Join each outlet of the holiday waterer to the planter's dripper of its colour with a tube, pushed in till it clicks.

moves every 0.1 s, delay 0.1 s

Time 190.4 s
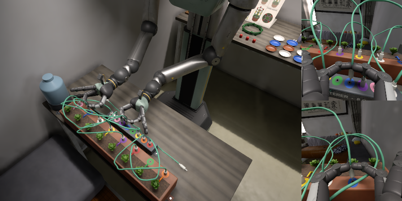C549 R430679393440505420420500560001t500488629i523604628m500506631r477603629e499657520 L474690380447503415415500553000t500510627i523399630m500493631r477396628e579657457

hold
hold
hold
hold
R501503501 L501503500500499499500
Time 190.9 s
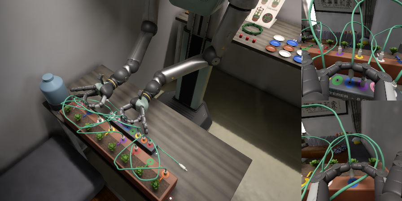C549 R430678393440505420420500560001t500488629i523604628m500506631r477603629e499657520 L474690380447503415415500553000t500510627i523399630m500493631r477396628e579657457

R500507501500501499500 L501507499
R500507500 L500507499
R500506499 L500507499500500499500
R499505498 L500507499
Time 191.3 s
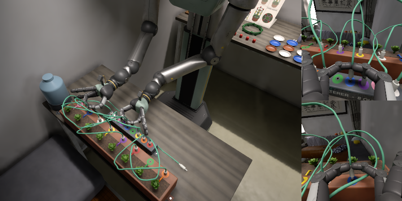C549 R430681393439506421421500561001t500488629i523604628m500506631r477603629e499657520 L474692379448504415415500552000t500510627i523399630m500493631r477396628e577656457

R498505497 L499507498
R499504498 L499507498
R500504500 L501508499
R502503503 L503507501
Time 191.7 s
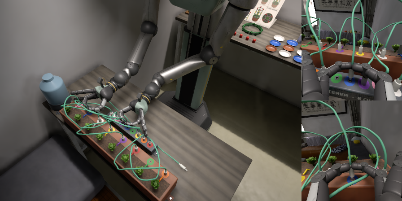C549 R429683392439505421421501561000t500488629i523604628m500506631r477603629e499656517 L473693379447504415415500553000t500510627i523398630m500493631r477396628e575656457

R502503505501500500500 L505507503
R502503504
L503506502499500498500
hold
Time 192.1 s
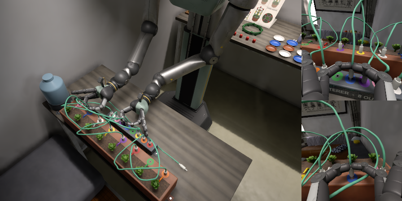C549 R430683393439505421421500561001t500488629i523604628m500506631r477603629e499657518 L474694379448504415415499552000t500510627i523398630m500493631r477396628e576656458

hold
hold
hold
hold
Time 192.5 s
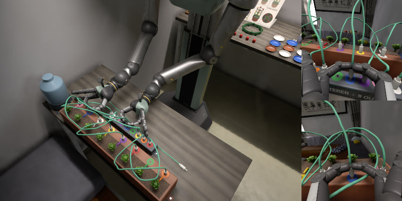C549 R430683393439505421421500561001t500488629i523604628m500506631r477603629e499657518 L474694379448503415415499552000t500510627i523398630m500493631r477396628e576656458

hold
L502499501
L502493501
L501489501499500497500
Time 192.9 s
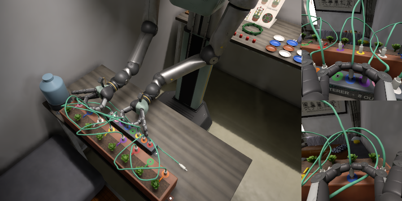C549 R430683393439505421421500561001t500488629i523604628m500506631r477603629e499657518 L474693379448504415415500553000t500510627i523398630m500493631r477396628e577657458

L500486501498500498500
L500490501498500499500
hold
hold
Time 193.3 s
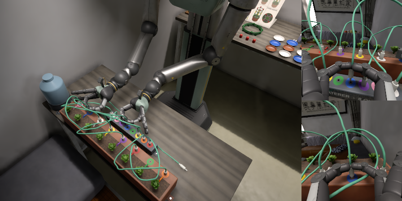C549 R430683393439506421421500561001t500488629i523604628m500506631r477603629e499657519 L474690380447504415415503553000t500510627i523398630m500493631r477396628e579657457

hold
hold
hold
hold
L500503500501500501500
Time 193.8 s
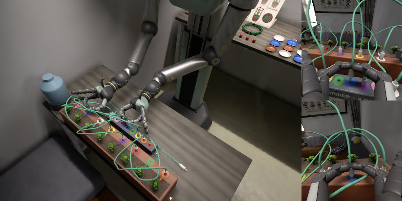C549 R430683393439506421421500561001t500488629i523604628m500506631r477603629e499657519 L474690380448504415415503553000t500510627i523398630m500493631r477396628e579657457

L500507500501500502500
L500508500e495499496
L500507499
L499506498
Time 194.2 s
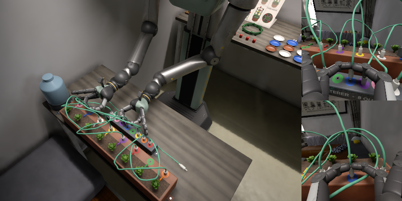C549 R430683393439506421421500561001t500488629i523604628m500506631r477603629e499657519 L474692379447503415415501553000t500510627i523398630m500493631r477396628e577657457

L499506497
L500507498
L501507499
L503507501
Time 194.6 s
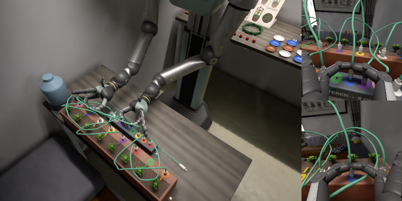C549 R430683393439505421421500561001t500488629i523604628m500506631r477603629e499657519 L473693379447503415415500553000t500510627i523398630m500493631r477396628e575656456

L504507502
L504507502
hold
hold
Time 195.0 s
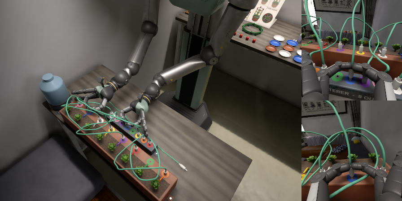C549 R430683393439505421421500561001t500488629i523604628m500506631r477603629e499657519 L474694379447503415415500553000t500510627i523398630m500493631r477396628e576656457

L502505501
R501504502 L502506501
R501508503505500497500 L503509502502501496500
R501514504508500494500 L504513504504501495500
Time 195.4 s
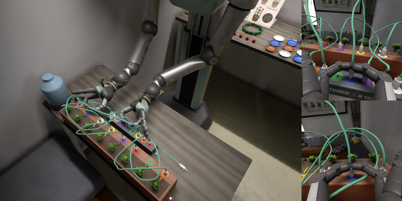C549 R430684393439508421421500561001t500488629i523604628m500506631r477603629e499657519 L474694379447505415415500553000t500510627i523398630m500493631r477396628e577656457

R501519505508501494500 L505516504504501494500
R501522506508501495500 L504519504504501493500
R500522506 L503520503504501494500t500486490
R499519505504500498500 L504523503503500494500
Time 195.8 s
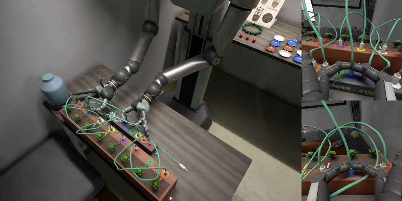C549 R430686394439516422421500562001t500488629i523604628m500507632r477603629e500657519 L475696380446511417416500555000t500510628i523398629m500493631r477396628e579657456

L505523504
R499518505 L504520503502500496500
R499511503
R499505502 L504518503
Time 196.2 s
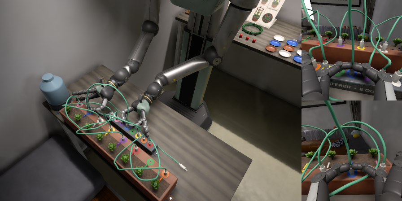C549 R430686394440518422421500561001t500488629i523604628m500507632r477603629e500657519 L475697380446511417416500555000t500511629i523398629m500494631r477396628e579657456

R499504502 L503512503
L501506502
L501505502
hold
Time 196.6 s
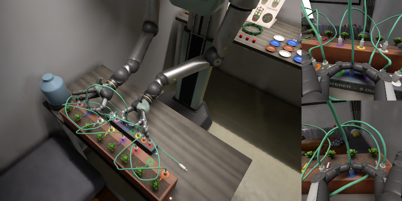C549 R430686394440519423421500561001t500488629i523604628m500507631r477603629e500657519 L475697380446514417417501555000t500511629i523398629m500494631r477396628e581658456

hold
hold
hold
hold
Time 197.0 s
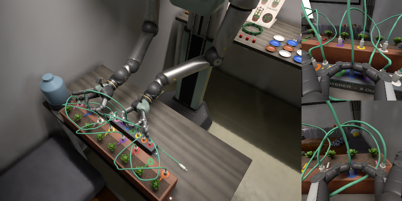C549 R430686394440519423421500561001t500488629i523604628m500507631r477603629e500657519 L475697380446514417417501555000t500511629i523398629m500494631r477396628e581657456

hold
R500503502t500500499i500499501m500505499r500500499 L501504502t500501500i500499499m500499497r500501501
R501502502t500496499m500510498 L501503502t500505501m500491499
R502501502t500493500m500513499r500501499 L501501502t500509501m500486498
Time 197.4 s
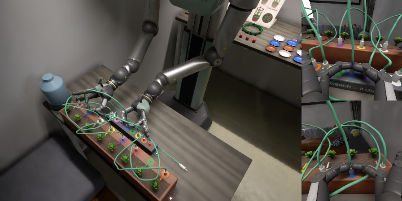C549 R430686394440519423421500562005t500487629i523604628m500510630r477601631e500657519 L475697380446514417416501555002t500511629i523398630m500492631r477397628e581657457

R502500502t500492500m500509500r500502498e497500503 L501500502t500510501m500486498
R503499503t500493500m500503501 L501499503t500510501m500494500
R503496504t500498500r500503497 L501498505t500509501m500500501
R505494507t500501500 L503496507
